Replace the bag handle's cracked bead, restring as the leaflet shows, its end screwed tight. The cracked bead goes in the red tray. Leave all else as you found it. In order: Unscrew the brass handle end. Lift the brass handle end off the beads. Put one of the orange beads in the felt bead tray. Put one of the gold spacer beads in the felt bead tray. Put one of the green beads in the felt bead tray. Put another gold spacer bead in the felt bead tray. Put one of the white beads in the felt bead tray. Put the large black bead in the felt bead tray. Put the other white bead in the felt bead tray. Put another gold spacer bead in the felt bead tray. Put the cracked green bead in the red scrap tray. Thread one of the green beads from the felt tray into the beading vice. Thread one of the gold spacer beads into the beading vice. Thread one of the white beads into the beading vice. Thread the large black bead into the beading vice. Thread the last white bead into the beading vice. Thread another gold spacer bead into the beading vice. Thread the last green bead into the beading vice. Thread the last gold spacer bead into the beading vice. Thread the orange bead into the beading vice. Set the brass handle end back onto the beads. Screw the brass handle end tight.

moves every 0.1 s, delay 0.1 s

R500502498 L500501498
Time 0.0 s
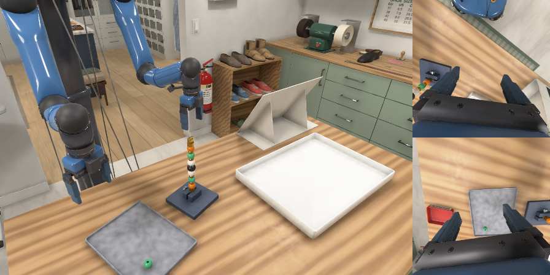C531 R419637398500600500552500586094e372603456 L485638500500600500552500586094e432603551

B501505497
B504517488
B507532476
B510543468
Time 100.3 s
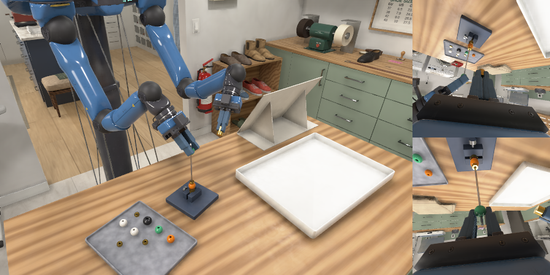C531 R490630435560573467548500588023e399631491 L512625463475567430594500466005e476620554

R499543500500500500504
R499541501
R499536501
R500525500
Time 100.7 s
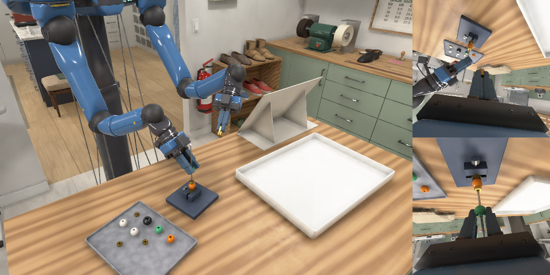C531 R490650435559573467548500588023e392634495 L512625463475567430594500466005e476620554

R500514500500500500519
R500506500
hold
hold
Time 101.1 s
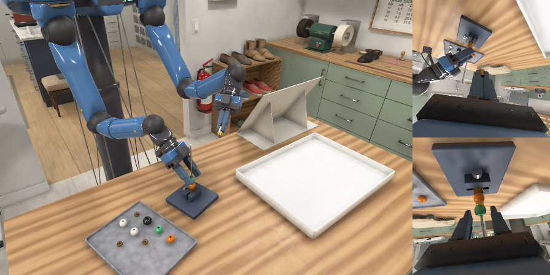C531 R490658435559573467548500588042e390635496 L512625463475567430594500466005e476620554

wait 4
R500499501
hold
hold
hold
R487500506
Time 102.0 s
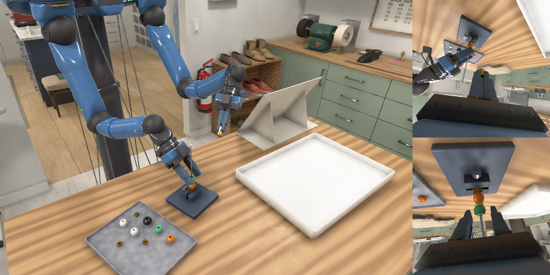C531 R490657435559573467548500588042e390635496 L512625463475567430594500466005e476620554

R473501511
R461504506
R455508496
R454511485
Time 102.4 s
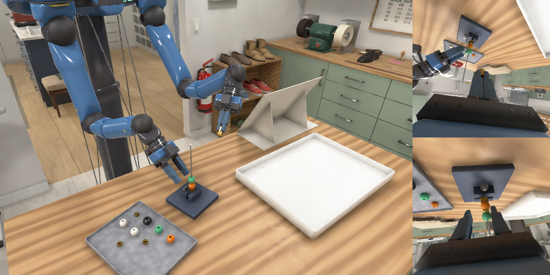C531 R477659437559573467548500588042e382638501 L512625463475567430594500466005e476620554

R457514477
R459515474
R459515474
R459514474500500500500
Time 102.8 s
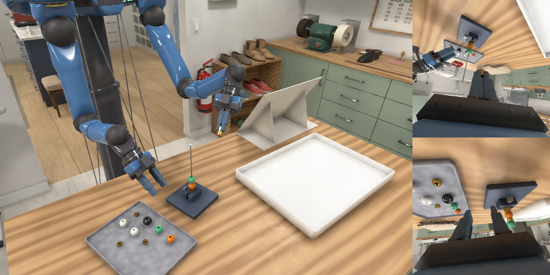C531 R458665427560573467548500588042e372640505 L512625463475567430594500466005e476620554

R461512476
R470510483
R481507489
R490503494
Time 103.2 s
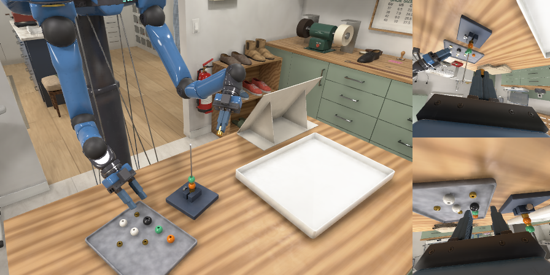C531 R443670418560573468547500588042e369640506 L512625463475567430594500466005e476620554

R496501497
hold
R499500500
hold
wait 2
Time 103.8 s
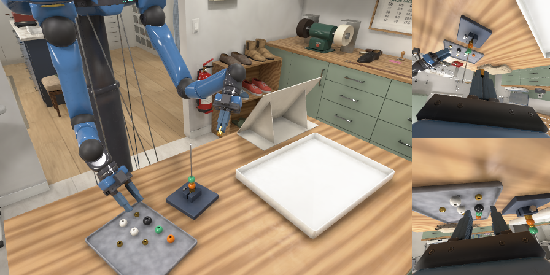C531 R441671416560573467548500588042e369640505 L512625463475567430594500466005e476620554

R503511498
R505522497
R504520497
R502513499500500500469
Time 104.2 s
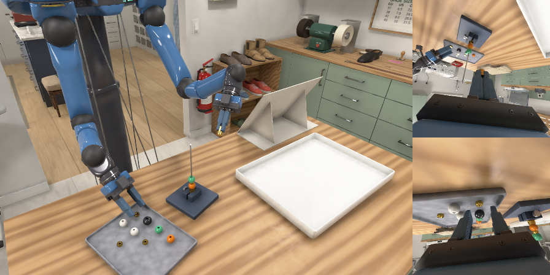C531 R442677415560573468548500588042e369640505 L512625463475567430594500466005e476620554

R501506500
R500502500
hold
hold
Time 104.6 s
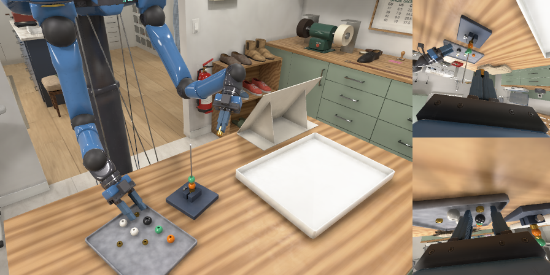C531 R443679415560573468548500588038e370640504 L512625463475567430594500466005e476620554

R500500500
hold
hold
R500500500500500500493
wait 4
R500501500
hold
hold
R501488501
R503474502
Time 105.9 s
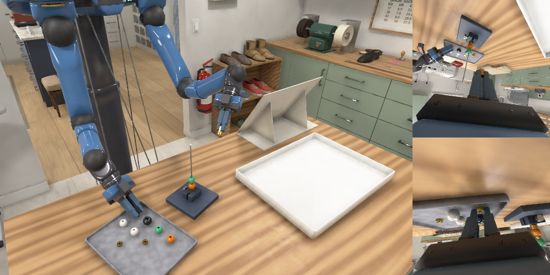C531 R443679415560573467548500588016e370640504 L512625463475567430594500466005e476620554

R511463504
R518458507
R522457509
R525458511
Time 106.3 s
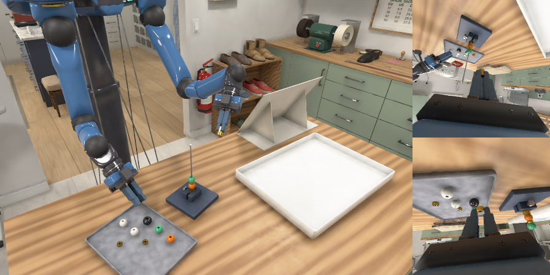C531 R447665417560573467548500588016e371639503 L512625463475567430594500466005e476620554

R526458510
R525459510
R525459510
R526458511
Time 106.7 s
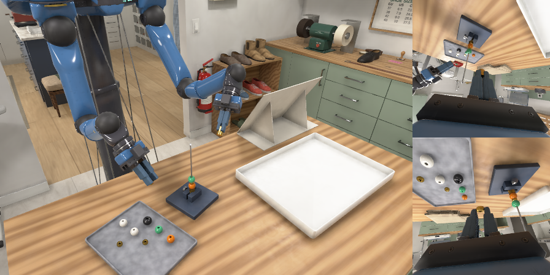C531 R458646422560573467548500588016e378638497 L512625463475567430594500466005e476620554

R526458511
R525459511
R526459511
R528461511
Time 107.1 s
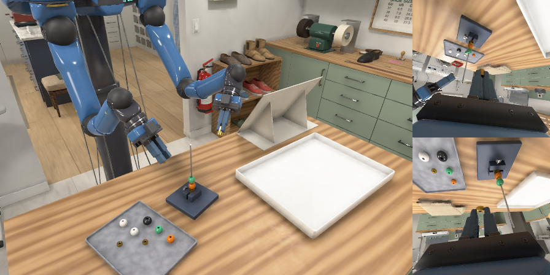C531 R470628426560573467548500588016e389634490 L512625463475567430594500466005e476620554

R532470513
R536480515
R531490513
R521498509
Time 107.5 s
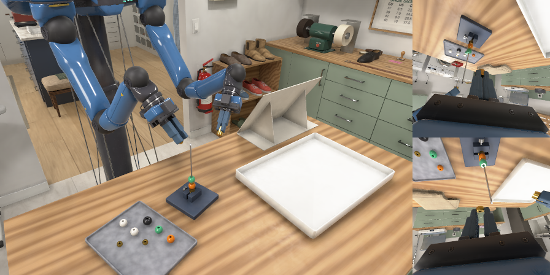C531 R484614432560573468548500588016e403627485 L512625463475567430594500466005e476620554

R510504505
R502507502
R499507500
R499505500
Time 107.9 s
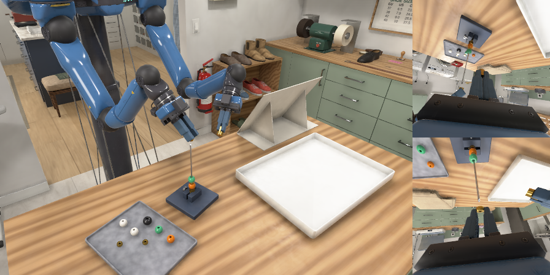C531 R490616435560573468548500588016e405626487 L512625463475567430594500466005e476620554

R500503500
R500502500
hold
hold
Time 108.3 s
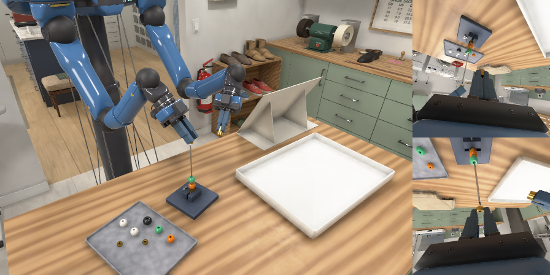C531 R490617435560573468548500588016e404627487 L512625463475567430594500466005e476620554

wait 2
R499503501
R499508502
R499513502
R499517501
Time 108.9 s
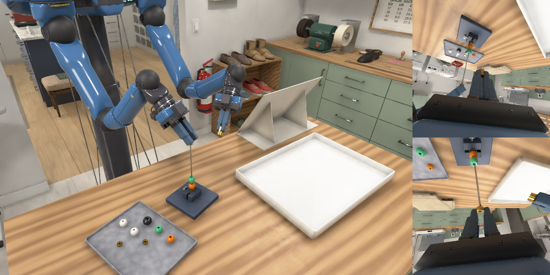C531 R489619435560573468548500588016e403628488 L512625463475567430594500466005e476620554

R500527500
R500537500
R499542500
R499542500
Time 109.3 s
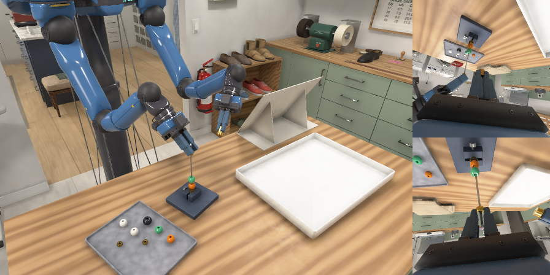C531 R489631435560573468548500588016e398631491 L512625463475567430594500466005e476620554

R500539500
R500535501
R499525501
R499513501500500500526
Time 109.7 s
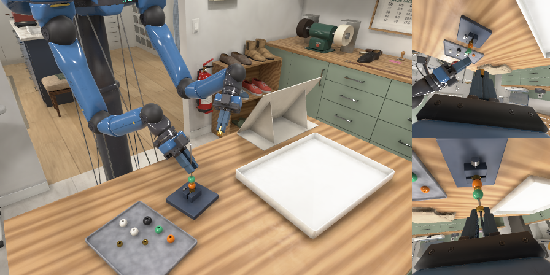C531 R489649435560573468548500588016e392634495 L512625463475567430594500466005e476620554

R499506500
R500502500
hold
hold
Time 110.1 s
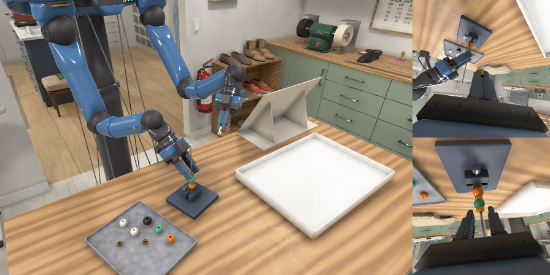C531 R489653435560573468548500588039e391635496 L512625463475567430594500466005e476620554

hold
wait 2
R487500507
R472501511
R461505504
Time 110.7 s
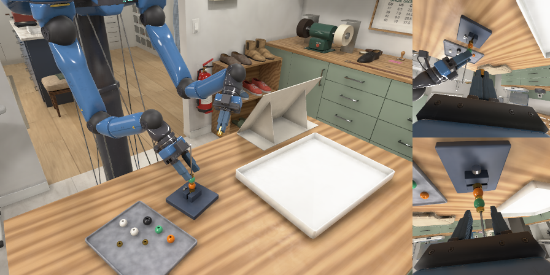C531 R487653436560573468548500588042e389636497 L512625463475567430594500466005e476620554

R455509492
R455512480
R459514473
R460516470500500500500
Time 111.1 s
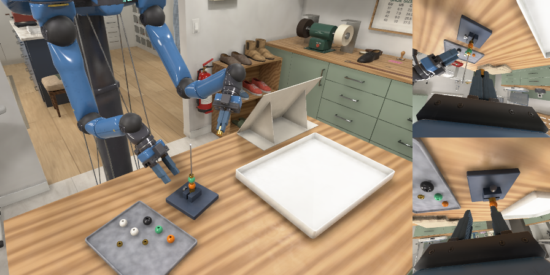C531 R468657433560573468548500588042e377639503 L512625463475567430594500466005e476620554

R460516469
R460515469
R459515470
R460514471
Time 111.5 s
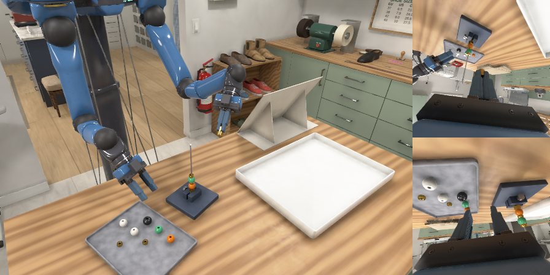C531 R451664419560573468547500588042e372639503 L512625463475567430594500466005e476620554

R462513472
R472510479
R482506486
R491503493
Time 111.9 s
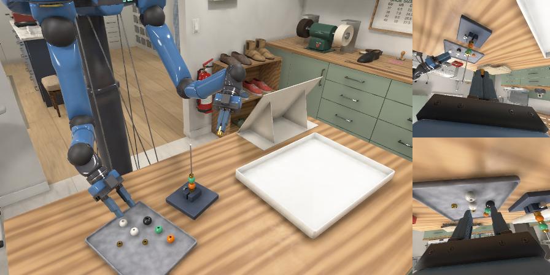C531 R435669408560573468547500588042e370639500 L512625463475567430594500466005e476620554

R495502497
hold
hold
hold
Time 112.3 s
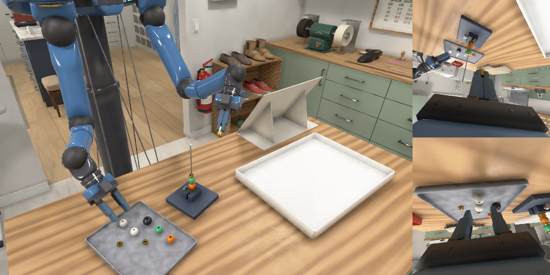C531 R432670405560573468548500588042e370639499 L512625463475567430594500466005e476620554

R503511498
R505521497
R504520498
R501513499500500500476
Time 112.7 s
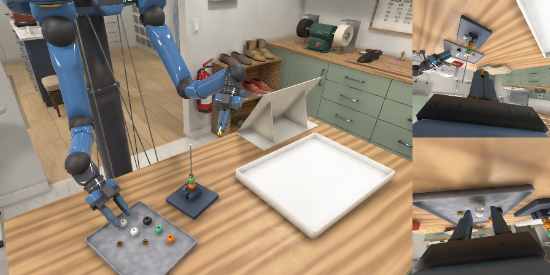C531 R434676405560573468547500588042e371639498 L512625463475567430594500466005e476620554

R500506500
R500502500
hold
hold
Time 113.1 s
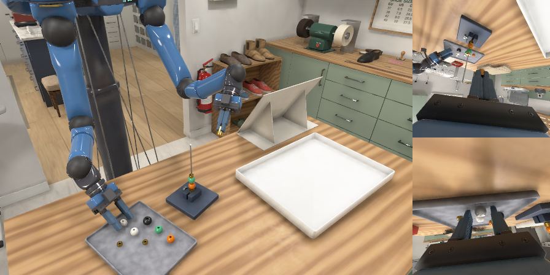C531 R434679404560573468548500588040e371639498 L512625463475567430594500466005e476620554

hold
hold
hold
R500500500500500499493
hold
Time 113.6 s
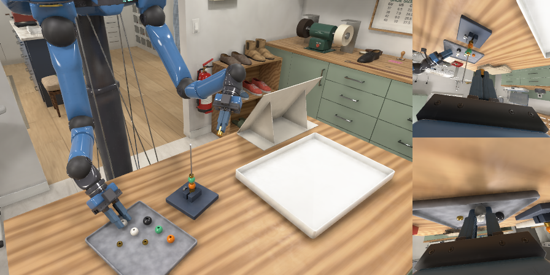C531 R434679404560573468548500588023e371639498 L512625463475567430594500466005e476620554

R499500500500500500504
hold
R500497501
R502485502
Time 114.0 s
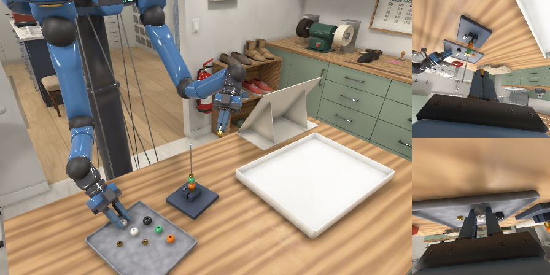C531 R434679404560573468548500588023e371639498 L512625463475567430594500466005e476620554

R505472503
R514462508
R524458513
R529458515500500500500
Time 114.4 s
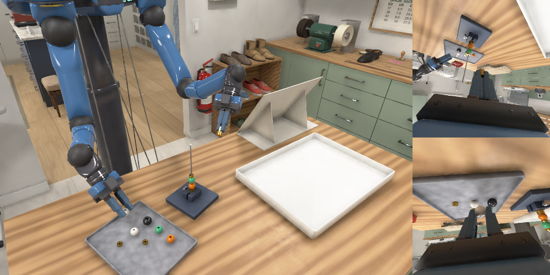C531 R439666407560573468548500588023e371639498 L512625463475567430594500466005e476620554

R531459516
R531460517
R531460517
R531460517
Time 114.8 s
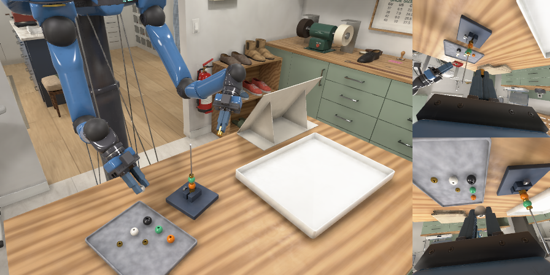C531 R452648414560573467548500588023e376638495 L512625463475567430594500466005e476620554

R531459517
R531460517
R531460516
R531460516
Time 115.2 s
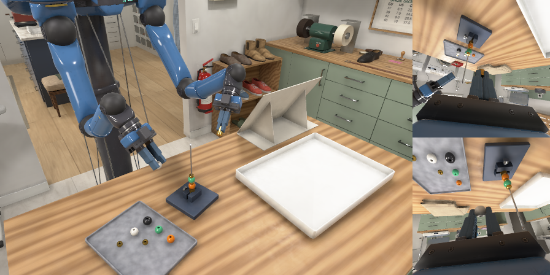C531 R466630422560573467548500588023e386635490 L512625463475567430594500466005e476620554

R532461518
R535470520
R538479521
R532489518
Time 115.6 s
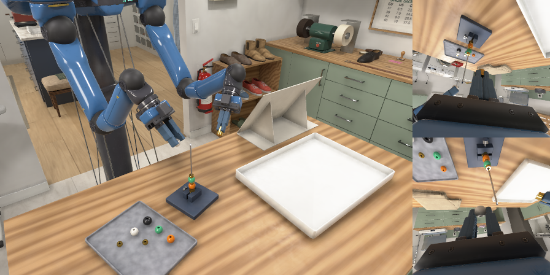C531 R481615430560573468548500588023e399629485 L512625463475567430594500466005e476620554

R523497513
R512504506
R503507502
R499507500
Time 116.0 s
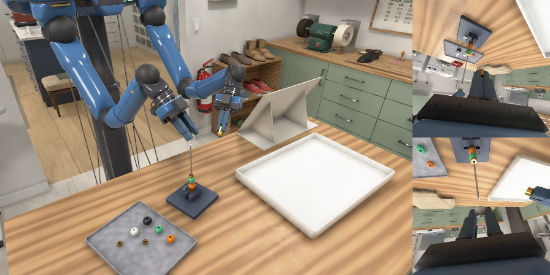C531 R490615435560573468548500588023e406626486 L512625463475567430594500466005e476620554

R499505500
R499503500
R500502500
hold
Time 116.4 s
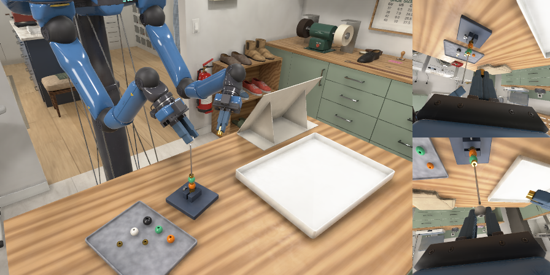C531 R489617435560573468548500588023e404627487 L512625463475567430594500466005e476620554

hold
hold
R499504500
R499508501
R499512501
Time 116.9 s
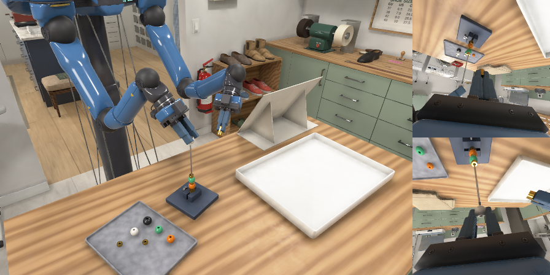C531 R489618435560573468548500588023e404627487 L512625463475567430594500466005e476620554

R500516500
R500525500
R499534500
R499539500
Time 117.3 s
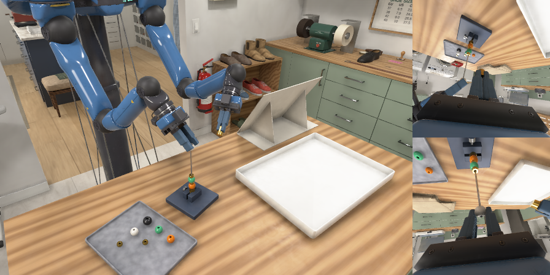C531 R489626435560573468548500588023e400630490 L512625463475567430594500466005e476620554

R500540500
R500537501
R499533501
R499523500
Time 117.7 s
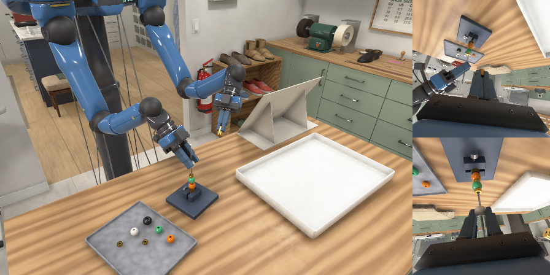C531 R489643435560573468548500588023e393634494 L512625463475567430594500466005e476620554

R500512500500500500519
R500505501
hold
R499500500
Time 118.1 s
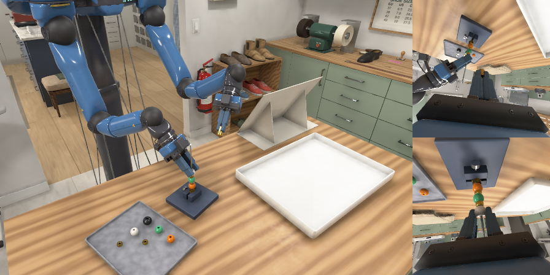C531 R489650435560573468548500588023e391635496 L512625463475567430594500466005e476620554

hold
R500500500
hold
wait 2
R487500506
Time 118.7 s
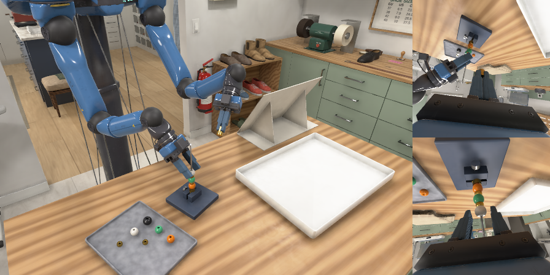C531 R489650435560573468548500588042e391635496 L512625463475567430594500466005e476620554

R474501510
R465507502
R461513489
R463518476
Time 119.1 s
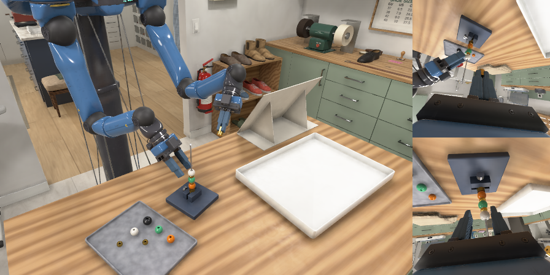C531 R480652437560573468548500588042e384637500 L512625463475567430594500466005e476620554

R468520468
R471521464
R471521464
R471521466
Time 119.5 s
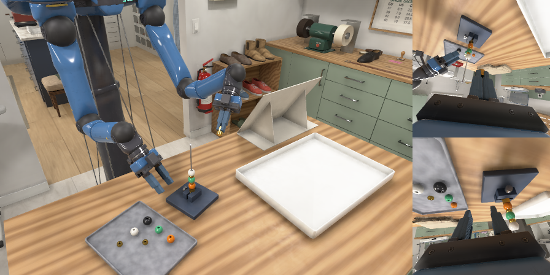C531 R465661424560573468547499588042e377638500 L512625463475567430594500466005e476620554

R472519468
R479514476
R487508485
R493504492
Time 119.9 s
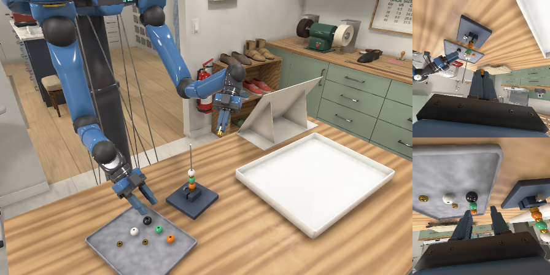C531 R454669410560573468547499588042e376638496 L512625463475567430594500466005e476620554

R497502496
R499501499
hold
hold
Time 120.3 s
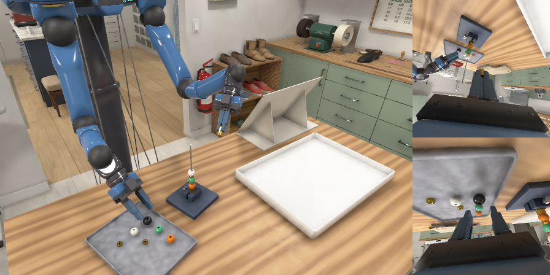C531 R452670408560573468548500588042e376638495 L512625463475567430594500466005e476620554

hold
R503511499
R506522497
R505520497
R502513499499500500482
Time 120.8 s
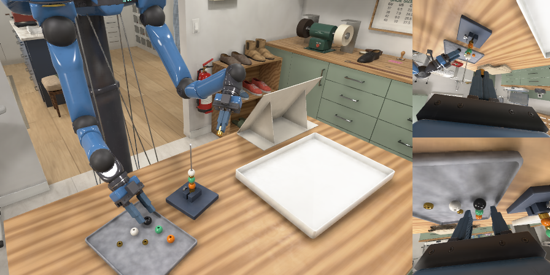C531 R453675407560573468548500588042e376638494 L512625463475567430594500466005e476620554

R500507500
hold
hold
R500500500
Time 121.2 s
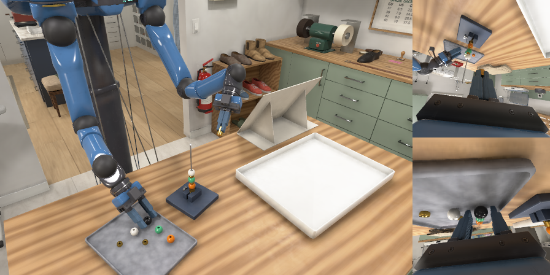C531 R454679406560573467548500588042e377637494 L512625463475567430594500466005e476620554

hold
R500500500501500500492
hold
hold
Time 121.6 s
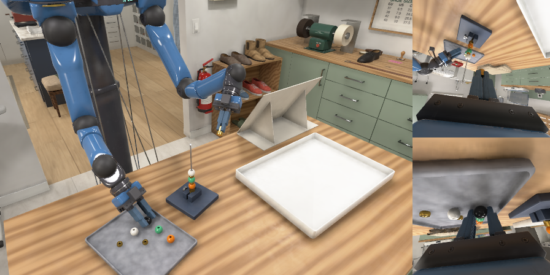C531 R454679406560573467548500588028e377637494 L512625463475567430594500466005e476620554

R501485502500500500504
R504469504
R510459508
R516454512
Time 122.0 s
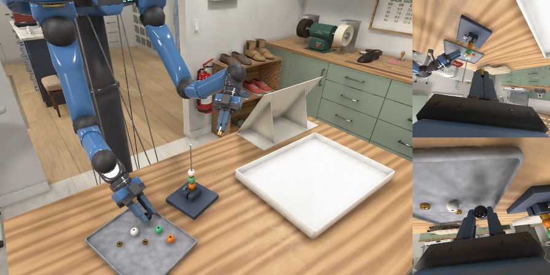C531 R454672407560573468548500588028e377637494 L512625463475567430594500466005e476620554

R520452515
R522452517500500500500
R522453517
R522453517
